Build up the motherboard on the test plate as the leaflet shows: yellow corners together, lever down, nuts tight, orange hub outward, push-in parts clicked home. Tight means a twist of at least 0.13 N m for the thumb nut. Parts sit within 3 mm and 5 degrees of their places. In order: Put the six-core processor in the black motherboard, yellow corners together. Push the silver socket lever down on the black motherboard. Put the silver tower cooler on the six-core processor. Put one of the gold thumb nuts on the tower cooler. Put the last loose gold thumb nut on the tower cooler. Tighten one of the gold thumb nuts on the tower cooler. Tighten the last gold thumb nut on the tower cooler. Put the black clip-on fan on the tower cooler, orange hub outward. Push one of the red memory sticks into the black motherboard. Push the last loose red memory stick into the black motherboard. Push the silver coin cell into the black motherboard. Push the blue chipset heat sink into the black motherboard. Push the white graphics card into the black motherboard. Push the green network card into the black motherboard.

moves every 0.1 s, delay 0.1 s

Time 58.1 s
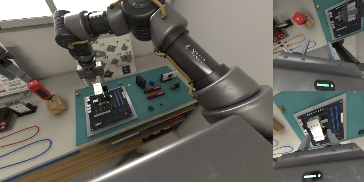C550 R449600347500600498598500519056e508517332 L399564323501599513600500490044e379490254 E480551

R514506520494545500500e516509515 L502546560513470500500
R517508522494546501500e521510518 L503551554513472502500
R517507522494546502500e525513520 L504556544512476503500
R516507522494546503500e529515522 L502558535510480503500e500545537
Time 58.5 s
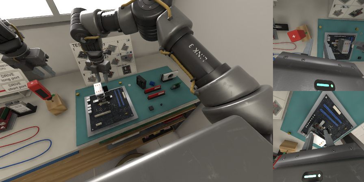C550 R455603355495599491591500458036e516521338 L399583344491596528596501528036e381502270 E480551

R514507523495545504500 L500558525506488501500
R514508523496545504500 L500557518503495500500
R514508524497546505500 L501555513
R515507524497546506500 L502555509e496544517
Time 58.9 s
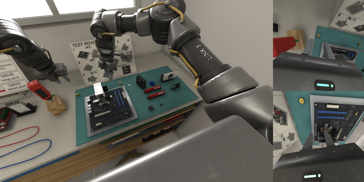C550 R461606364483598491549501413036e530528347 L400605352487594531593500538036e381518281 E480551

R515508523498546507500 L502555506
R513509522499546507500 L501555503e495544510
R511511521500546506500 L500546501e495540506
R511512520501545506500 L499535500
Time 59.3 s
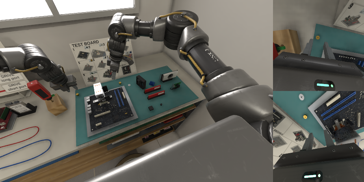C550 R466610373473596504487501401036e543537352 L400626354487594531593500538036e379536286 E480551

R511515519502543506500e516515505 L499519499
R511519518502539505500
R512530517501525503500
R511540514501510501500
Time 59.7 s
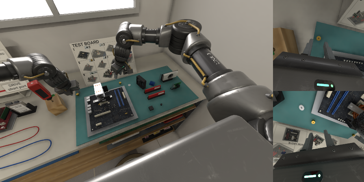C550 R471618381473594520440500420036e548544354 L400631354487594532593500538036e379540286 E480551

R508542510
R503533505500500500500
R501518501
R500506499
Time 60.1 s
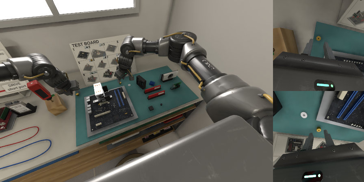C550 R473631384473594521439500421036e549553354 L400631354487594531593500538036e379540286 E480551

hold
hold
hold
R497506502
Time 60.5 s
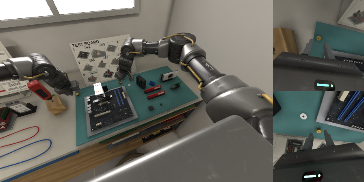C550 R473631384473594521439500421036e549553355 L400631354487594532593500538036e379540286 E480551

R495512503500500501500
R494518503
R495518504
R496514503
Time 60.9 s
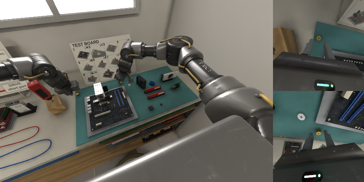C550 R471637385472594521439500421036e547557354 L400631354487594532593500538036e379540286 E480551

R497508502
hold
hold
hold
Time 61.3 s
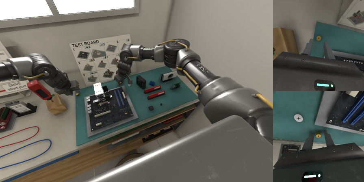C550 R470639386472594521439500421036e546558354 L400631354487594532593500538036e379540286 E480551

R501500500500500500475
hold
hold
hold
hold
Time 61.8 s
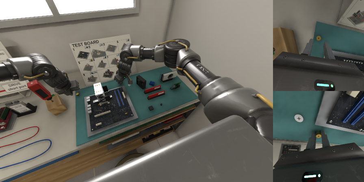C550 R470639386472594521439500421016e546558354 L400631354487594532593500538036e379540286 E480551

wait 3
R500490500
R499480499
R498470494500496500500
R495467485500488500500
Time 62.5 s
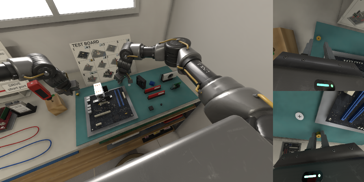C550 R470635385472594521439500421016e546555354 L400631354487594532593500538036e379540286 E480551

R490465470500475500500
R486466455500464499500
R483467447500457499500
R484470447500456499500
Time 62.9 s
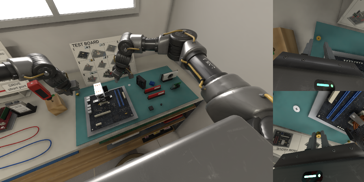C550 R466621372467594510472501404016e547546354 L400631354487594531593500538036e378540286 E480551

R486478452499456500500e490481497
R488490458499458500500e486485496
R490510466499469500500e485499497
R493526474500484500500e489514499
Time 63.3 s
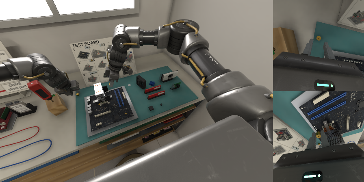C550 R460614354467594491529501404016e543541353 L400631354487594532593500538036e379540286 E480551

R496533484500494500500
R499529493
R500517499 L501500500
hold
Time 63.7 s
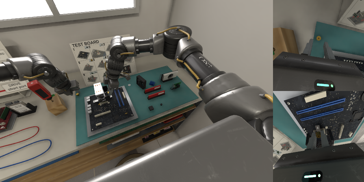C550 R459626348468594487538500407016e541548353 L400631354487594532593500538036e379540286 E480551

R500500500
hold
hold
R500500500
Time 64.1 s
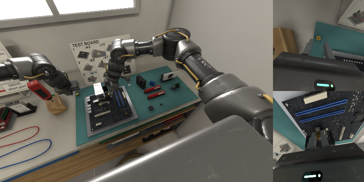C550 R459626348468594488538500407016e541548353 L400631354487594532593500538036e379540286 E480551

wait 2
R500500500
R501502501
R501503501
R501503501
R500503500
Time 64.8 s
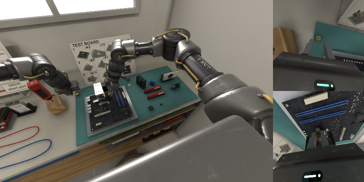C550 R459627349468594488538500407016e541549353 L400631354487594532593500538036e379540286 E480551

R500504500
R500505499
R500505500
R500505500
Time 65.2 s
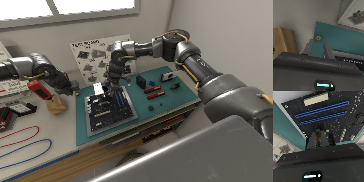C550 R459629349468594488538501407016e541550353 L400631354487594532593500538036e379540286 E480551

R500504500
hold
hold
hold
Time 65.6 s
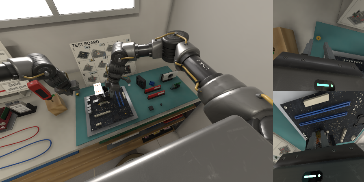C550 R459630349468594488538500407016e541551353 L400631354487594532593500538036e379540286 E480551

R500500500
hold
hold
hold
R500500500500500500515
R500500500500500500508
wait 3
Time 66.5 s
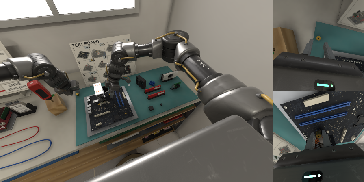C550 R459630349468594488538500407024e541551353 L400631354487594532593500538036e379540286 E480551

hold
L499506502
L497513505
L497519507
L497518507
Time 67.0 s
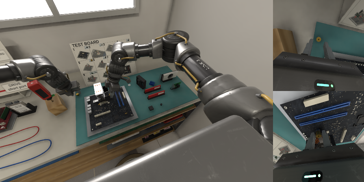C550 R459630349468594488538500407024e541551353 L399635356487594531593500538036e379543287 E480551

L498514504
L499508502
L500503501
hold
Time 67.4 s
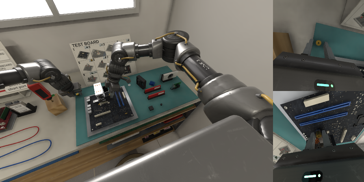C550 R459630349468594488538500407024e541551353 L398639357487594531593500538036e380546288 E480551

hold
L500500500500500500474
hold
hold
hold
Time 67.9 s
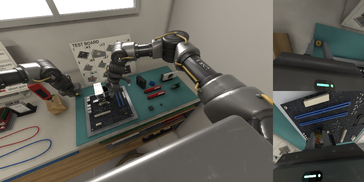C550 R459630349468594488538500407024e541551353 L398639357487594532593500538017e380546288 E480551

R500500500
hold
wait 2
L500490499
L500479499
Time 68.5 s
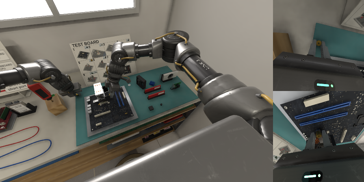C550 R459630349468594488538500407024e541551353 L398639357487594531593500538016e380546288 E480551

L501468499e499478497
L504463498500501500500e500473496
L512461495500506500500
L520463490500513500500
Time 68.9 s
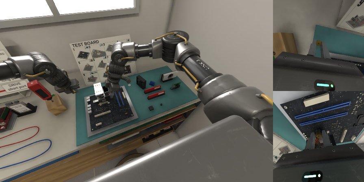C550 R459630349468594488538500407024e541551353 L399627357487594532593500537016e379536286 E480551

L524474489500525500500
L525486489500535500500
L526495488499540500500e490493489
L529499487499542500500e492495491
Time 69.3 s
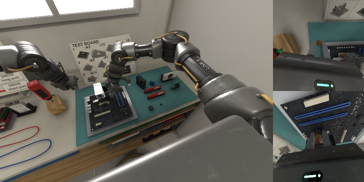C550 R459630349468594488538500407024e541550353 L409617353499594535600501501016e376531282 E480551

L531502485500542500500e494499494
L534505484500542499500e497501497
L534506482500541499500e501500501
L533506482500542500500
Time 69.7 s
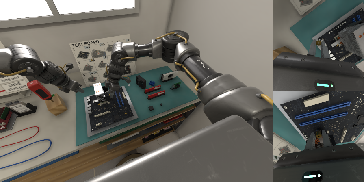C550 R459630349468594488538500407024e541551353 L421619347518594529584500446016e375530280 E480551

L532507482500542500500
L529510483500540500500
L520514488500527500500
L511517494500513500500
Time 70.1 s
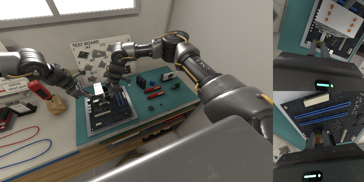C550 R459630349468594488538500407024e541551353 L433622340530594516544501410016e378532284 E480551

L505513497
hold
hold
hold
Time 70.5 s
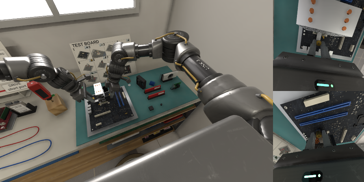C550 R459630349468594488538500407024e541551353 L435626339531594514538501408016e379534285 E480551

hold
L500500500
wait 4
L500501501
L500503501499501500500
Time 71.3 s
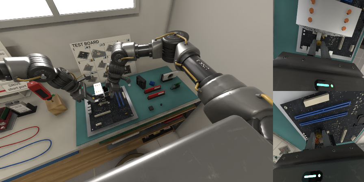C550 R459630349468594488538500407024e541551353 L435626339531594514538501408016e378534285 E480551

L500504501
L500504500
L500504500
L500504500
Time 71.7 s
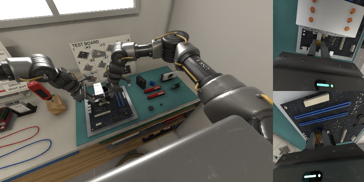C550 R459630349468594488538500407024e541551353 L435628339531594512537500407016e379535286 E480551

L500505500e501500501
L500505500
L500504500
hold
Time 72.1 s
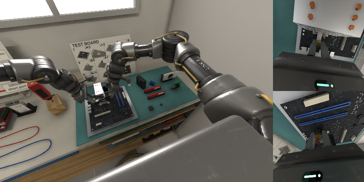C550 R459630349468594488538500407024e541551353 L435630339531594512537500407016e379536286 E480551

L500500500
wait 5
L501500500500500500514
L501500500500500500508
hold
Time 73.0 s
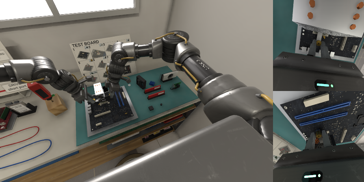C550 R459630349468594488538500407024e541551353 L435630339531594512538500407016e379536286 E480551

hold
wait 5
L499499500
hold
hold
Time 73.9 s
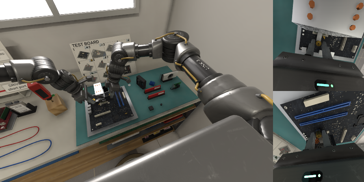C550 R459630349468594488538500407024e541551353 L435630339531594512537500407024e379536286 E480551

hold
R503501504500500500497 L498502494501499499497
R504502507500499500507 L498503491501499499507
R495502503 L506502495
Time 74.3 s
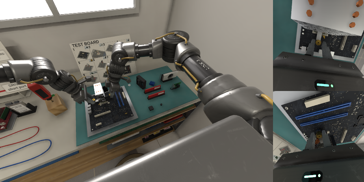C550 R460630350468594486539500408022e541551353 L434630338532594515539501408022e377536284 E480551

R484501497 L516502502
R486500491 L515501508
R496499490 L505501510
R512499495 L490501504499500500514
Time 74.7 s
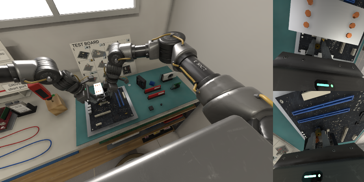C550 R457631347469594487539500408021e538551352 L438630341532594513538500408021e381537287 E480551

R520500503 L481500495
R516500509 L487499487500500500486
R504500509 L500499485
R489499504 L514499493e504498503
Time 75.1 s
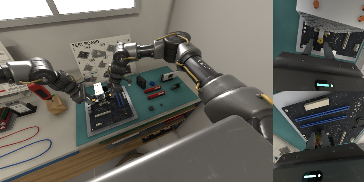C550 R461630350468594487539501408021e542551354 L433630338532594513538500408024e377537284 E480551

R481500496 L520501504500500500500e513499511
R484500491 L518501509e514500512
R497499490 L506500510
R512500495 L489500504
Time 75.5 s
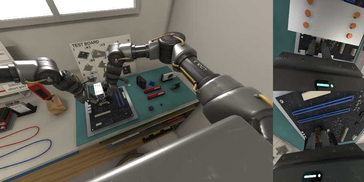C550 R457630347469594487539500408021e538552352 L438631341532594514539500408021e381537288 E480551

R520500504 L481500495
R516501509 L484499490
R504501509 L496499489
R488500504 L512499495
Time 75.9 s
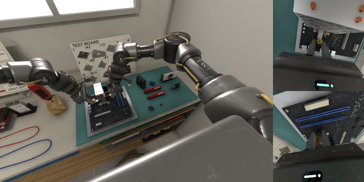C550 R461631350468594487539501408021e542552354 L433631338532594514539500408022e377537284 E480551

R481500496 L520500503
R484499491e486498497 L517500508
R497499490e499498501 L505500509
R511499495e512498504 L490500504
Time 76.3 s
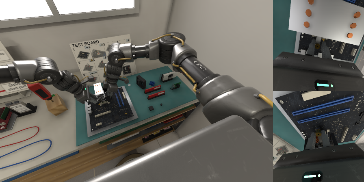C550 R457631347469594487539500408021e538551352 L438631341532594513539500408021e381537287 E480551

R520500503 L481500496
R516500509 L485500490
R504500510 L496499489
R488500504 L512500495e503497502
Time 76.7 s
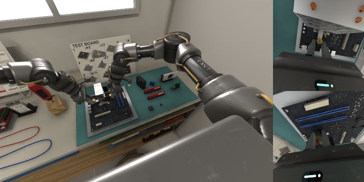C550 R461631350468594487539501408021e542552354 L433631338532594514539500408022e377538284 E480551

R480500496 L520500503e514498511
R484499491 L517500508
R497499490 L505500509
R512499495 L489500504
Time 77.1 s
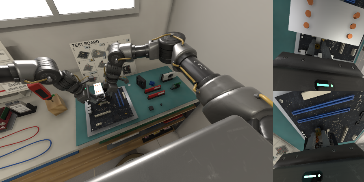C550 R456630347469594487539500408021e538551352 L438631341532594514539500408021e381537287 E480551

R520500503 L481500496
R516500509 L484500490
R504500510 L496499489
R489500504 L511499495
